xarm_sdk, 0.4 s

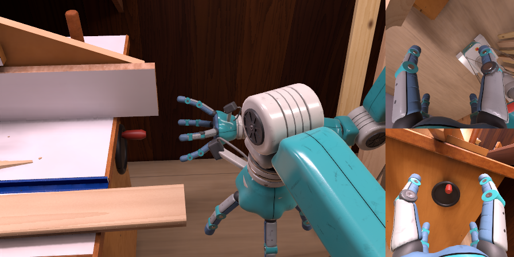R 580 -237 800, 100 1 0, 0 -88 -48, 126, tips 0 -73 123, 73 0 123, 0 72 123, -73 0 123. L 477 118 930, 0 0 -100, 0 -100 0, 126, tips 0 73 123, 73 0 123, 0 -73 123, -73 0 123. Camera 592 430 1423, -4 -73 -68, -100 5 0
right.set_servo_cartesian([579.9, -237.2, 800.5, -90.6, -61.5, -89.0])
right.set_gripper_position(850)
right.move_thumb(0.0, -72.9, 122.9)
right.move_index(72.8, 0.0, 122.9)
right.move_middle(0.0, 72.1, 123.0)
right.move_ring(-73.0, 0.0, 122.7)
left.set_servo_cartesian([476.5, 118.4, 930.0, 180.0, 0.1, 0.0])
left.set_gripper_position(850)
left.move_thumb(0.0, 72.7, 123.1)
left.move_index(72.8, 0.0, 123.1)
left.move_middle(0.0, -72.8, 123.1)
left.move_ring(-72.8, 0.0, 123.1)

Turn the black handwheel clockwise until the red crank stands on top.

right.set_servo_cartesian([562.6, -237.3, 801.0, -90.3, -61.6, -89.3])
right.move_thumb(0.0, -73.0, 122.6)
right.move_index(72.3, 0.0, 122.8)
right.move_middle(0.0, 72.5, 122.9)
right.move_ring(-72.5, 0.0, 122.5)
left.set_servo_cartesian([476.8, 118.4, 929.8, 180.0, 0.0, 0.0])
